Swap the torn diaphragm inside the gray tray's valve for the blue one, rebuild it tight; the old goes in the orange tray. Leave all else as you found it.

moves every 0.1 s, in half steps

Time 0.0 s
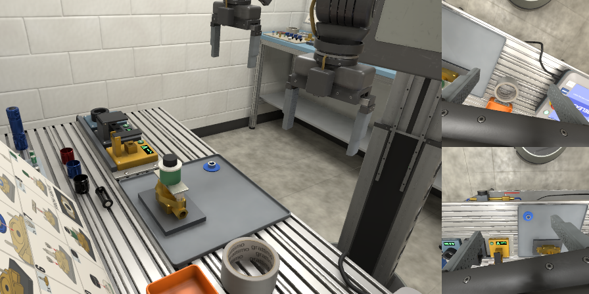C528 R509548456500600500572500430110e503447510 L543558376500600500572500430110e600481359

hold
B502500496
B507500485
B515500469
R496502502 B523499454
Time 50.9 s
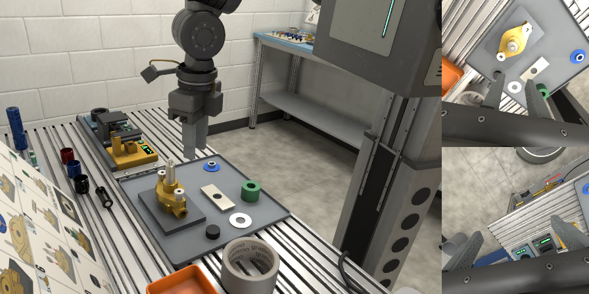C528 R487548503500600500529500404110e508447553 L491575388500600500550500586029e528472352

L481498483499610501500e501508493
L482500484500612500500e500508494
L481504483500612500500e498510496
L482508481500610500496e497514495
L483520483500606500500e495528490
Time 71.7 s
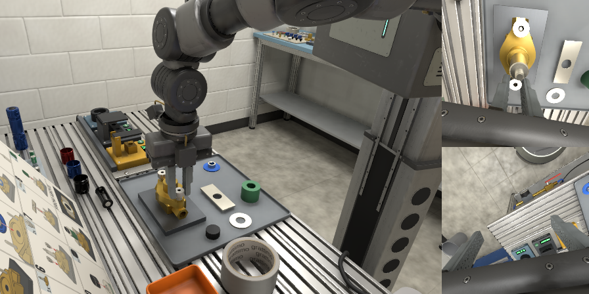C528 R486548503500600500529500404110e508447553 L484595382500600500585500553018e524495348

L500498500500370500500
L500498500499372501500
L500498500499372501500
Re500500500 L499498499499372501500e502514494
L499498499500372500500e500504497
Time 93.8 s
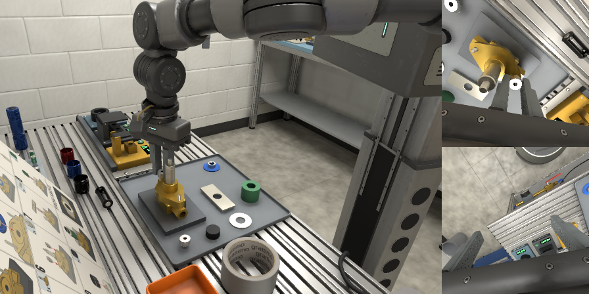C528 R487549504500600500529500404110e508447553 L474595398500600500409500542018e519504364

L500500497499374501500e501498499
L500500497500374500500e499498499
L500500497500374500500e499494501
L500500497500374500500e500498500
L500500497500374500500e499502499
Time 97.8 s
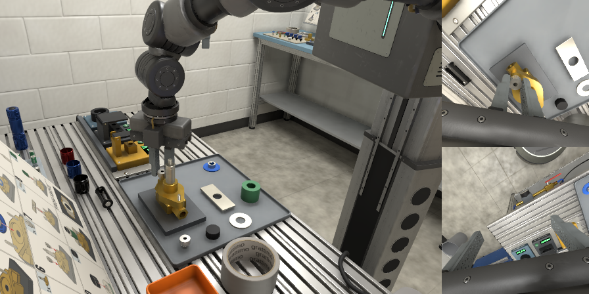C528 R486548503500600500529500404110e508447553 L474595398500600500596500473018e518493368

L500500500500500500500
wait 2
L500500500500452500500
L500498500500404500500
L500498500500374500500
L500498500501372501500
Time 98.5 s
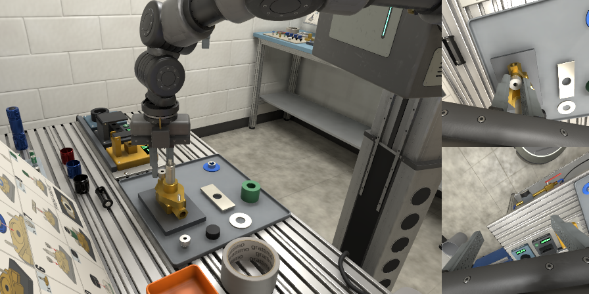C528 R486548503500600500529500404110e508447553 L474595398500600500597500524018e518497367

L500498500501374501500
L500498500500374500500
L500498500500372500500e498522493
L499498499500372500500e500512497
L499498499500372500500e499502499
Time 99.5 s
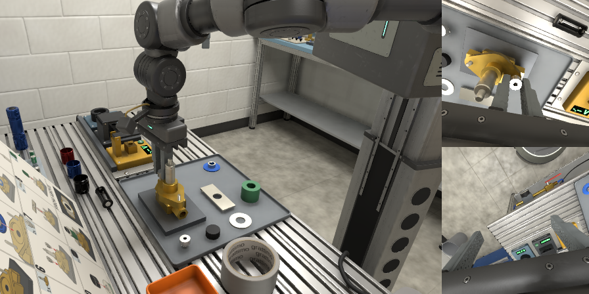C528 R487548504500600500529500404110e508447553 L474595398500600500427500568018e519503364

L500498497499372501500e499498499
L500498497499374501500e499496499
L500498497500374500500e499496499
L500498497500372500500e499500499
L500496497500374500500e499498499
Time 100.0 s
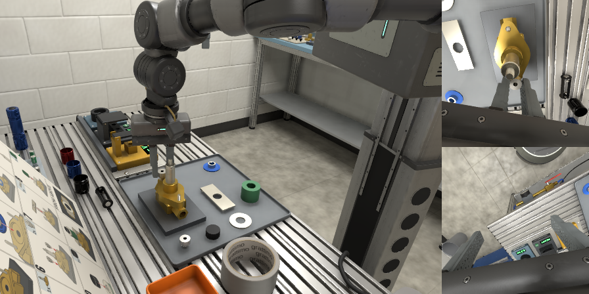C528 R486549504500600500529500404110e508447553 L474595398500600500406500467018e519503364

L500496497500374500500e501500499
L500496497500374500500e499498499
L501496499500372500500e499498499
L501496499499372499500
L501498499500380500500e501514496
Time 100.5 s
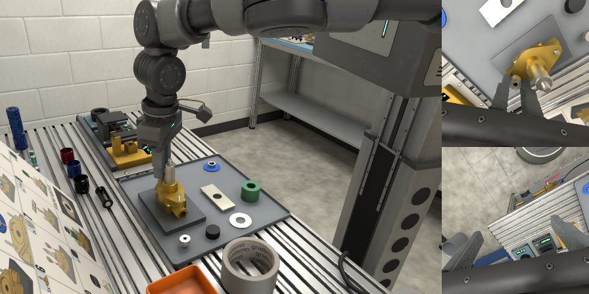C528 R486548504500600500529500404110e508447553 L474595398500600500474500403018e519503364

L501502499500422500500
L501502499500466500500
hold
hold
hold
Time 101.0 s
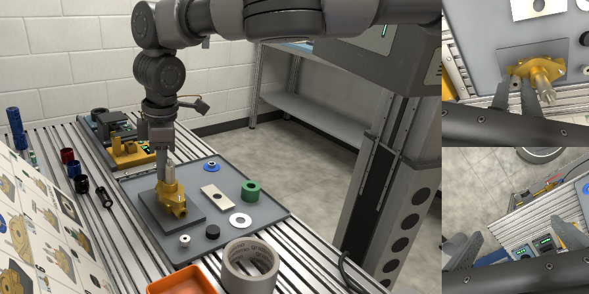C528 R486549504500600500529500404110e508447553 L474595398500600500520500402018e519505363

L500476500e497476500
L496456504500506500500e498452506
L470450524500534500500
L445472544500566500500
L431520554500578500500
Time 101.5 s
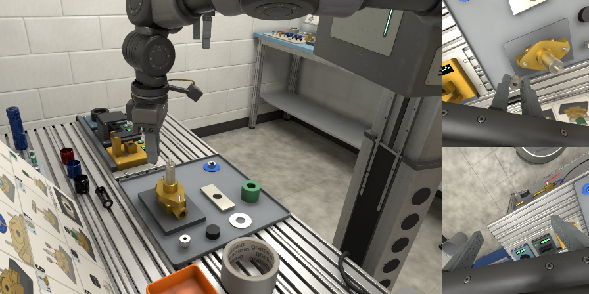C528 R487548503500600500529500404110e508447553 L469588402500600500499500400018e517498372

L436566548500570500500
L455596532499548501500
L474598517499528501500
L490576505499512501500e513570554
L497548500500504503513e507540519
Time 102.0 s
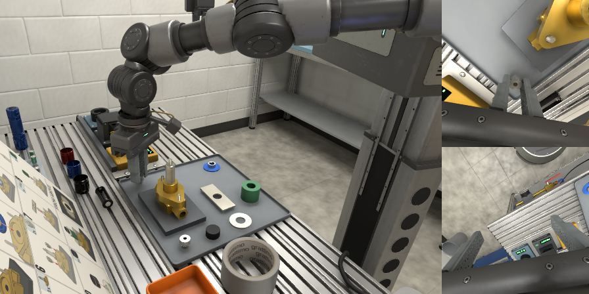C528 R486549504500600500529500404110e508447553 L459606409501600500462500408018e518515398

L499522499e501516501
L500510500e500508500
Le500502500
hold
hold
hold
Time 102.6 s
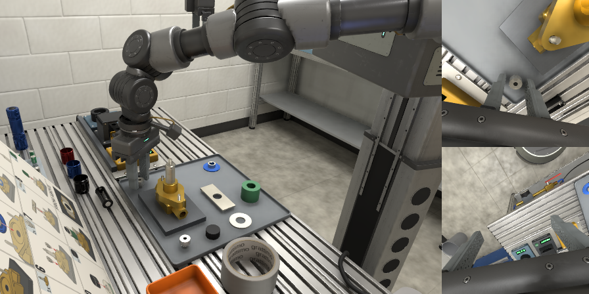C528 R486548504500600500529500404110e508447553 L459609409500600500462500408031e518517398

L501478499
L501454499
L504422493500504500500
L512404489500510500500
L520394480500518500500
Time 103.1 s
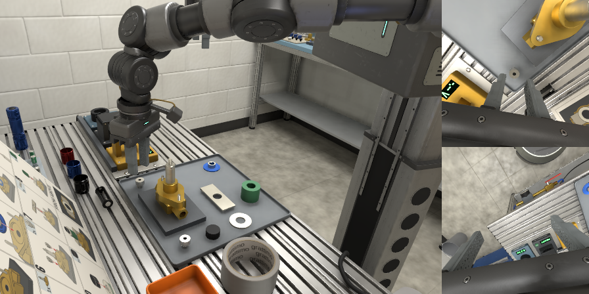C528 R486549504500600500529500404110e508447553 L459597408499600500459499409031e516506390

L532396473501526499500e505394419
L546406458500536497500e513402410
L558420447500546497500e522410402
L567446436501554499500e529428395
L572476433501558499500
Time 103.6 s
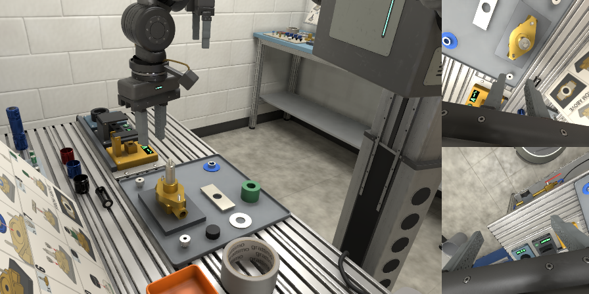C528 R486548504500600500529500404110e508447553 L470575398499600500432499426031e520483367

L559504445500546497500
L539522465500530497500
L516520485500514497500
hold
hold
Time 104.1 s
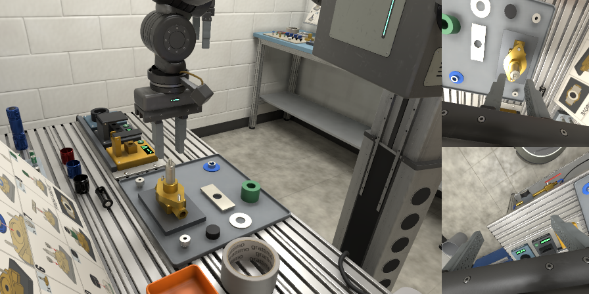C528 R486548503500600500529500404110e508447553 L479578390500600500417500445031e523481357

L501500501500500500500
hold
L501512499
L501532499
L500550500
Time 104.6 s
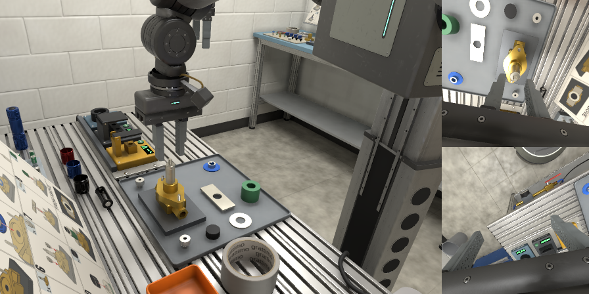C528 R487548503500600500529500404110e508447553 L479580390500600500417500445031e523483357

L500560500
L500556500
L501544501
L500524500
L500510500
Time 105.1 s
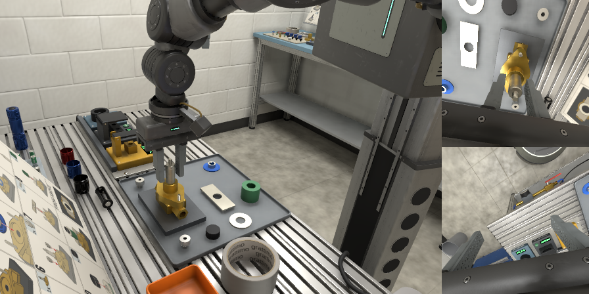C528 R486548503500600500529500404110e508447553 L479591390500600500417500445031e521491357

hold
hold
L500498500500500500469
hold
hold
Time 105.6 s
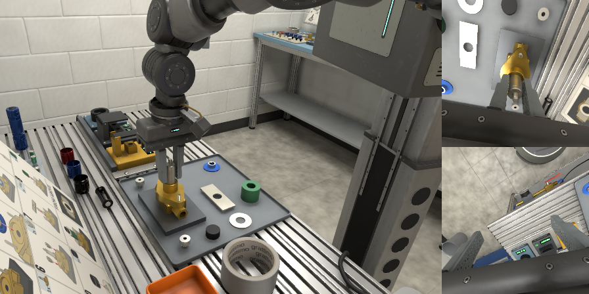C528 R486548503500600500529500404110e508447553 L479592390500600500417500445019e521491357

hold
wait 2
L500482500
L500462500
L500446500e508456497
L503440500
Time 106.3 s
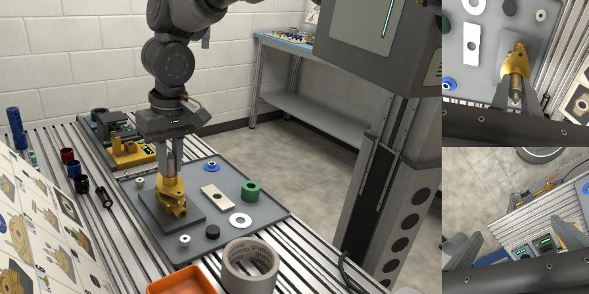C528 R486549503500600500529500404110e508447553 L479586390500600500417500445019e522487357

L503438500
L500436500
L500428500
L500418506
L509422532
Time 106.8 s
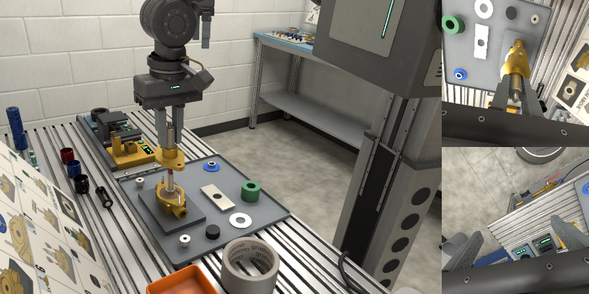C528 R486548503500600500529500404110e508447553 L479570391500600500417500445019e525476356

L518440564
L527478590500498500500e490482550
L526516600
L526552595500498500500
L521574582
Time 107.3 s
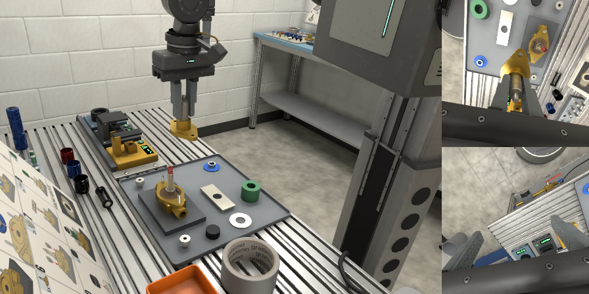C528 R487548504500600500529500404110e508447553 L484567411500600500417500444019e522474367

L518592561
L513600546
L510598528e483570531
L507590517e489560522
L503564505
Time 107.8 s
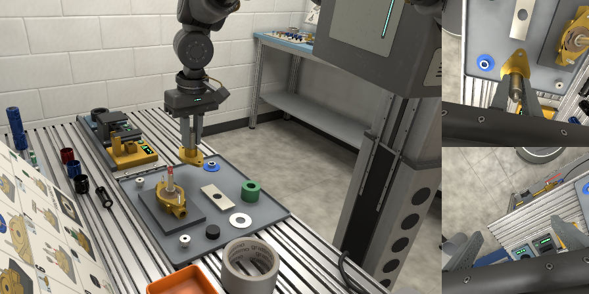C528 R486548503500600500529500404110e508447553 L487591421500600500418500443019e517491377

L501538501
L500514500
hold
hold
hold
hold
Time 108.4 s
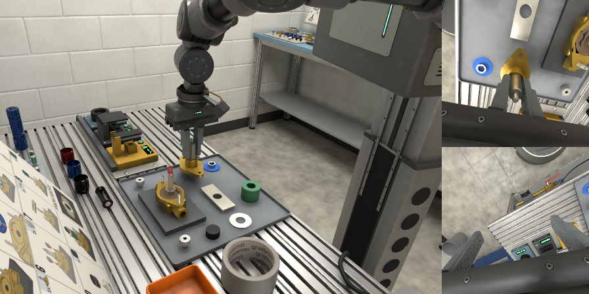C528 R486548504500600500529500404110e508447553 L487596422500600500418500443019e517495377

L500516500
L500532500500498500500
L501538499
L501528499500500500512
L501516499
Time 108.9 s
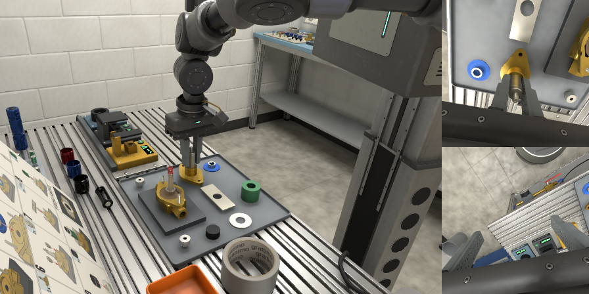C528 R486548503500600500529500404110e508447553 L487602421500600500418500443019e516500378

hold
hold
hold
hold
L500478500
L500454500
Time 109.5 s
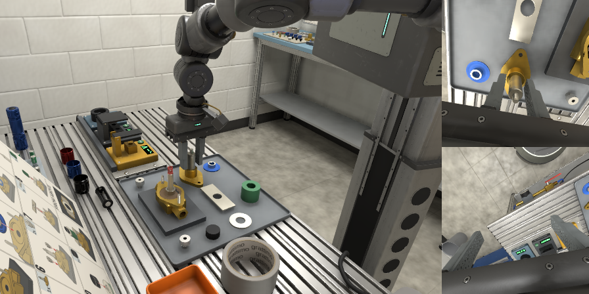C528 R486549503500600500529500404110e508447553 L487602421500600500418500443031e516500378

L498422496
L498406487e509426481
L489404464
L485418439500500500496
L479442415
